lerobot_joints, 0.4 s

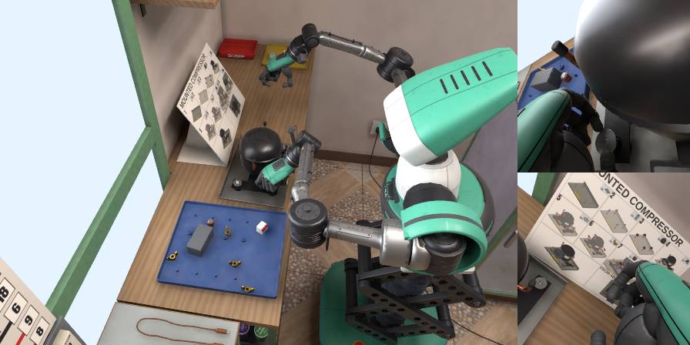R joints 113 90 -81 107 86 -76 17, 494 -433 1037, -1 1 -100, 100 0 -1, 25, tips 16 19 107, 17 74 108, 6 44 74, -10 40 66, -22 39 59. L joints 94 -5 -95 87 49 -103 113, 469 -127 842, 1 3 -100, -92 -40 -2, 14, tips 17 -27 107, 18 -66 107, 6 -45 67, -10 -42 60, -21 -41 54. Torso joints 191. Base. Camera 393 747 1848, 9 -68 -73, -99 -14 0
{"right_j1.pos": 113.4, "right_j2.pos": 90.3, "right_j3.pos": -80.7, "right_j4.pos": 106.8, "right_j5.pos": 86.0, "right_j6.pos": -75.7, "right_j7.pos": 17.3, "right_grip.pos": 26, "right_thumb_x.pos": 16.3, "right_thumb_y.pos": 19.1, "right_thumb_z.pos": 106.9, "right_index_x.pos": 16.5, "right_index_y.pos": 74.3, "right_index_z.pos": 107.9, "right_middle_x.pos": 6.2, "right_middle_y.pos": 43.7, "right_middle_z.pos": 74.4, "right_ring_x.pos": -9.7, "right_ring_y.pos": 40.4, "right_ring_z.pos": 66.1, "right_little_x.pos": -21.6, "right_little_y.pos": 39.1, "right_little_z.pos": 59.3, "left_j1.pos": 93.8, "left_j2.pos": -4.7, "left_j3.pos": -94.7, "left_j4.pos": 87.4, "left_j5.pos": 48.8, "left_j6.pos": -103.1, "left_j7.pos": 113.0, "left_grip.pos": 14, "left_thumb_x.pos": 17.2, "left_thumb_y.pos": -26.7, "left_thumb_z.pos": 106.8, "left_index_x.pos": 17.8, "left_index_y.pos": -66.5, "left_index_z.pos": 107.2, "left_middle_x.pos": 6.2, "left_middle_y.pos": -44.5, "left_middle_z.pos": 67.2, "left_ring_x.pos": -10.3, "left_ring_y.pos": -41.5, "left_ring_z.pos": 59.6, "left_little_x.pos": -21.2, "left_little_y.pos": -40.5, "left_little_z.pos": 53.9, "t1.pos": 190.6, "forward.pos": 0.0, "left.pos": 0.0, "turn_left.pos": 0.0}

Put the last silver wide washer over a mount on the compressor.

{"right_j1.pos": 113.4, "right_j2.pos": 90.3, "right_j3.pos": -80.7, "right_j4.pos": 106.8, "right_j5.pos": 86.0, "right_j6.pos": -75.7, "right_j7.pos": 17.3, "right_grip.pos": 26, "right_thumb_x.pos": 16.3, "right_thumb_y.pos": 19.1, "right_thumb_z.pos": 106.9, "right_index_x.pos": 16.6, "right_index_y.pos": 74.3, "right_index_z.pos": 107.9, "right_middle_x.pos": 6.3, "right_middle_y.pos": 43.7, "right_middle_z.pos": 74.5, "right_ring_x.pos": -9.8, "right_ring_y.pos": 40.4, "right_ring_z.pos": 66.0, "right_little_x.pos": -21.5, "right_little_y.pos": 39.1, "right_little_z.pos": 59.4, "left_j1.pos": 92.8, "left_j2.pos": -4.7, "left_j3.pos": -95.5, "left_j4.pos": 87.1, "left_j5.pos": 48.0, "left_j6.pos": -102.3, "left_j7.pos": 113.3, "left_grip.pos": 17, "left_thumb_x.pos": 17.2, "left_thumb_y.pos": -24.4, "left_thumb_z.pos": 106.9, "left_index_x.pos": 17.8, "left_index_y.pos": -67.4, "left_index_z.pos": 107.2, "left_middle_x.pos": 6.2, "left_middle_y.pos": -44.5, "left_middle_z.pos": 67.3, "left_ring_x.pos": -10.4, "left_ring_y.pos": -41.7, "left_ring_z.pos": 59.3, "left_little_x.pos": -20.8, "left_little_y.pos": -40.5, "left_little_z.pos": 53.9, "t1.pos": 190.6, "forward.pos": 0.0, "left.pos": 0.1, "turn_left.pos": 0.0}
